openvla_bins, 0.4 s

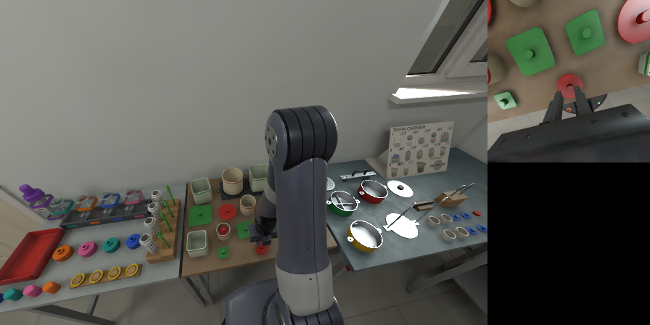R 73 325 713, -1 75 67, 98 -12 14, 25. Base. Camera 769, 0 -74 -67

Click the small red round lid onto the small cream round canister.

130 130 130 128 128 128 57 128 128 128
